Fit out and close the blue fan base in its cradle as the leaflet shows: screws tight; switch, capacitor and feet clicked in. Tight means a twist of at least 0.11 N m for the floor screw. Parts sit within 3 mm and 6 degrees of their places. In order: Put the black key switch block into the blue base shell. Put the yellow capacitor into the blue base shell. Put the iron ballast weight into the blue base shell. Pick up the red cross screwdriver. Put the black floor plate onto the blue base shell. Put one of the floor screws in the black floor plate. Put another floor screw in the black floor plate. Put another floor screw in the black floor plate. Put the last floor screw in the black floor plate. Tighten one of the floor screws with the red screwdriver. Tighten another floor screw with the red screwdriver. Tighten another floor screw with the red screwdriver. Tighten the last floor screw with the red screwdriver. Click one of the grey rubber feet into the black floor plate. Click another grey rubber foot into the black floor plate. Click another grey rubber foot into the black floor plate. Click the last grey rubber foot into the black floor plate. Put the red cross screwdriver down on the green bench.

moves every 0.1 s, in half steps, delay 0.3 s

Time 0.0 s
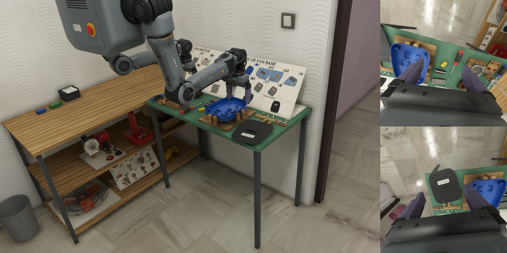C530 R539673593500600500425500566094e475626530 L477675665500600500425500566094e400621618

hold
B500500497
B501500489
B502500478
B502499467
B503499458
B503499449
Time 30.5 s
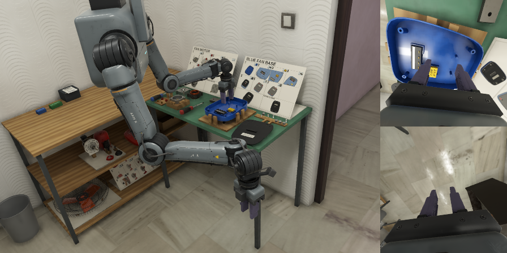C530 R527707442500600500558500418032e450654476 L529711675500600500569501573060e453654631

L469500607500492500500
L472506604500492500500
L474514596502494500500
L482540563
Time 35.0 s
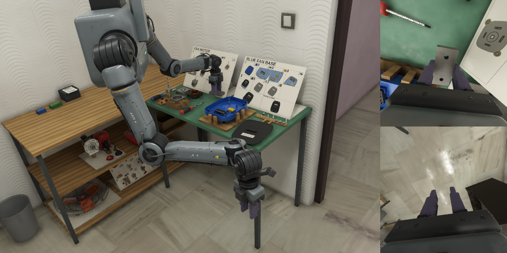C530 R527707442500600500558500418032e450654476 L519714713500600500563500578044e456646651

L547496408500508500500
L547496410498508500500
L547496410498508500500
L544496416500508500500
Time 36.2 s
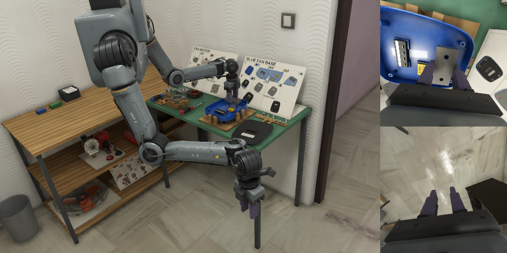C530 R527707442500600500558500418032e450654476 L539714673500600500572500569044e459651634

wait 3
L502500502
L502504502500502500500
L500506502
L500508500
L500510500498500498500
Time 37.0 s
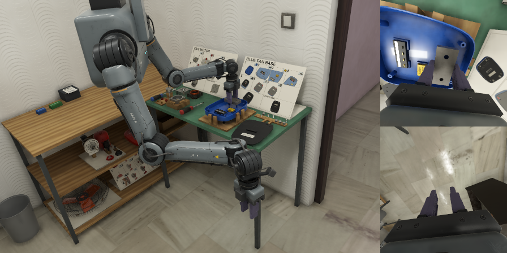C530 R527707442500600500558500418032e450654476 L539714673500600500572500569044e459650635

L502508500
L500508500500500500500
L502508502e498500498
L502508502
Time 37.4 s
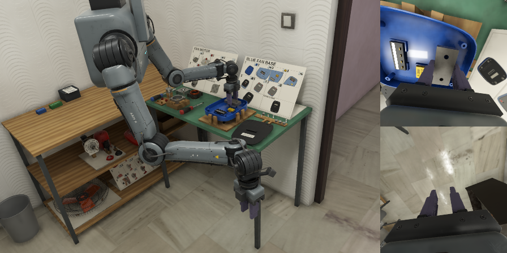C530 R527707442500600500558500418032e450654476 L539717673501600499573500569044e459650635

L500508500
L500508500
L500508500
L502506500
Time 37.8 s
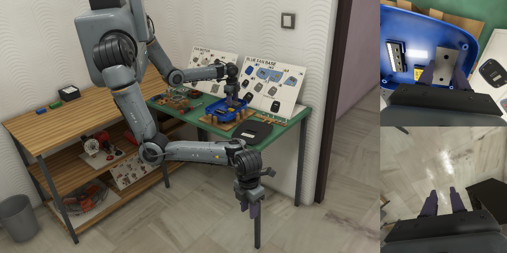C530 R527707442500600500558500418032e450654476 L539720673500600500573500569044e459650635

L502500502
L500496500
hold
hold
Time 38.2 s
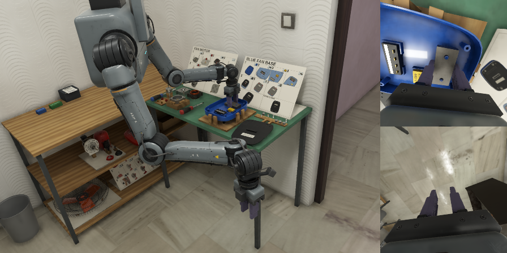C530 R527707442500600500558500418032e450654476 L539721673500600500573500569044e459650635

hold
hold
hold
L502500500500500500514
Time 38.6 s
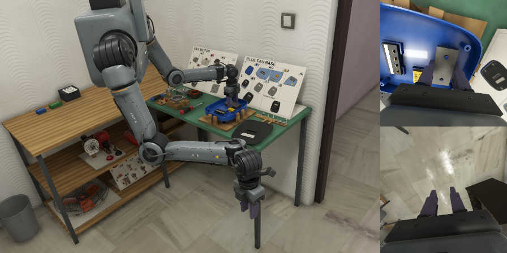C530 R527707442500600500558500418032e450654476 L539721673500600500573500569044e459650635

L500500500500500500512
hold
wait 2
L500500500
L500488500
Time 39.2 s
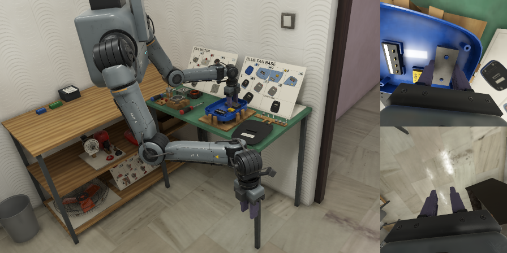C530 R527707442500600500558500418032e450654476 L539721673500600500573500569055e459650635

L500462500
L483448506500488500490
L448456519500464500500
L417474530500446502500
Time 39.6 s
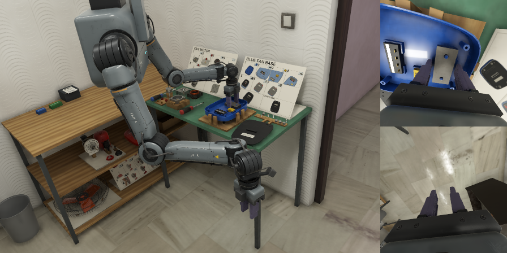C530 R527707442500600500558500418032e450654476 L539719673500600500573500569056e459650635

L402490537500436502500
L400498538500432500500
L400500538500430500500
L400502538500430502500
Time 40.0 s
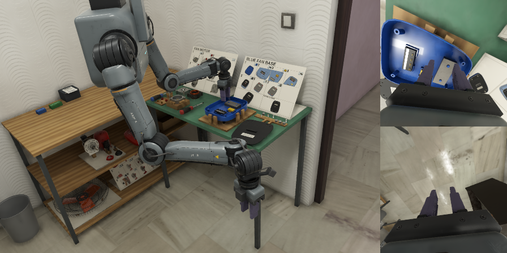C530 R527707442500600500558500418032e450654476 L524711679500600500544500590046e449655628

L400502538500432502500
L400500538500432502500
L400500538500432502500
L400504538500432500500
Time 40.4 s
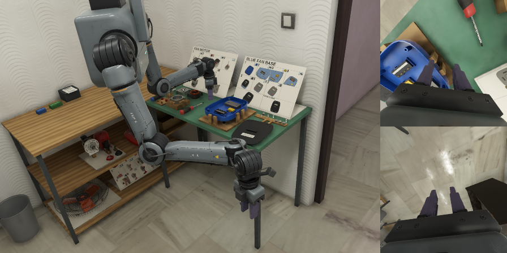C530 R527707442500600500558500418032e450654476 L502711687500600500492500600046e438658623

L402510537500434500500
L423526529500446502500
L458552516502472502500
L487562505502490500500
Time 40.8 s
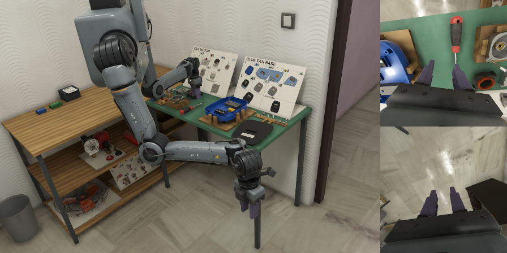C530 R527707442500600500558500418032e450654476 L482711694501600500449501586046e433658619

L498550500500498500500
L500530500
hold
L502502500
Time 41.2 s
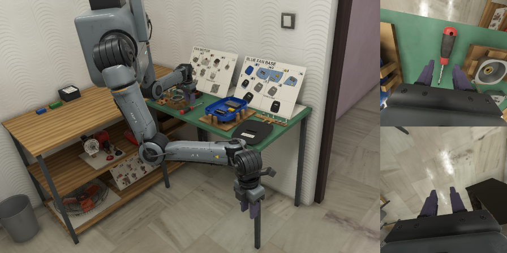C530 R527707442500600500558500418032e450654476 L474723697500600499433501574046e431658618

hold
hold
hold
hold
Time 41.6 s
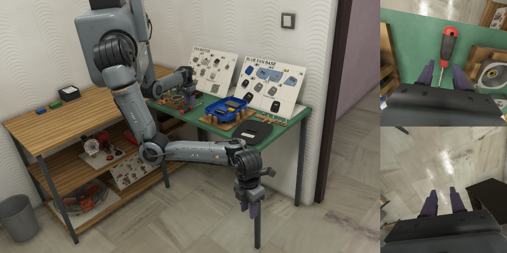C530 R527707442500600500558500418032e450654476 L474724697500600500433500574046e431658618

hold
L498516502
L498532502
L498532500
L500526500
L500524500
L500520500
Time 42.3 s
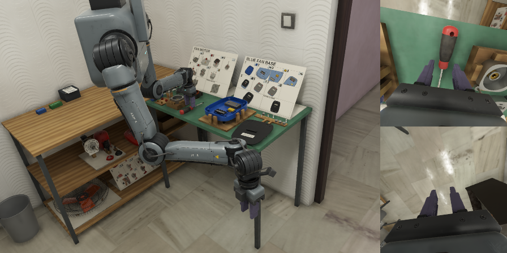C530 R527707442500600500558500418032e450654476 L474728698500600500433500574046e432658619

L500512500
hold
hold
L500500500502500500460
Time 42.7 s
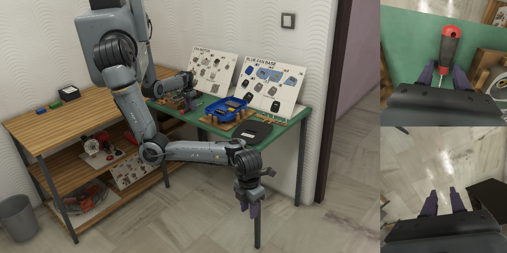C530 R527707442500600500558500418032e450654476 L474734698500600500433500574046e433658620

L500500500500500500460
L500500500500500500460
hold
L500500500500500502460
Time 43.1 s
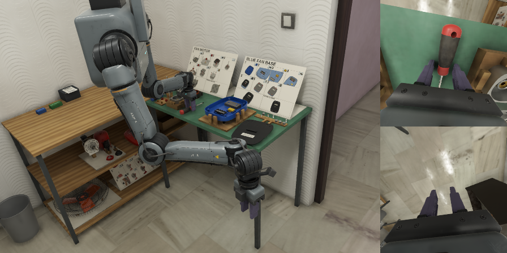C530 R527707442500600500558500418032e450654476 L474734698500600500433500574046e432658620

L500500498500500500472
hold
hold
L500500500
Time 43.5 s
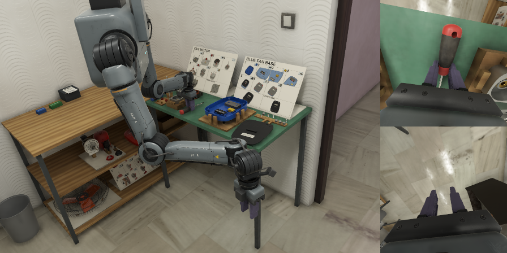C530 R527707442500600500558500418032e450654476 L474734698499600500433499574027e432658620

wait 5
Le489500507
hold
Le483500514
Le482498520
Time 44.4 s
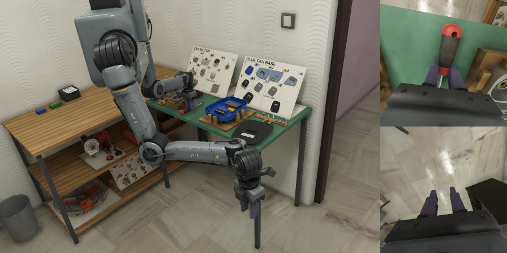C530 R527707442500600500558500418032e450654476 L474734698500600500433500574027e431658620

Le484498521
Le488498521
Le487498525
L500500502e487496529
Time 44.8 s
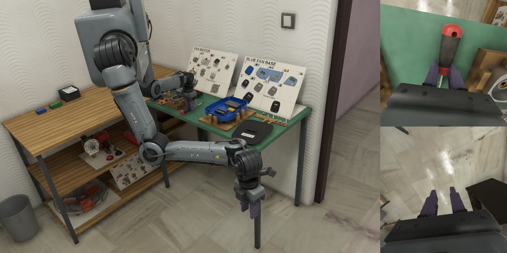C530 R527707442500600500558500418032e450654476 L474734698500600501433499574027e427658624

Le487494533
Le484492537
L500494500e489492531
L500468500e510500505
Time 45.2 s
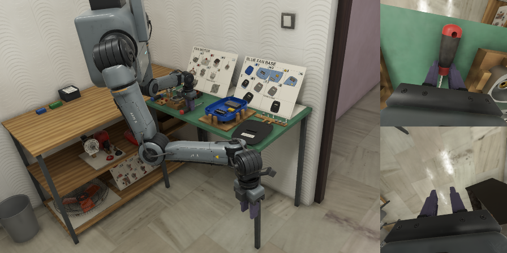C530 R527707442500600500558500418032e450654476 L474734698500600501433500574027e425658628

L498442498
L491422489506500497500
L476416478517500492500
L457428466525502488500
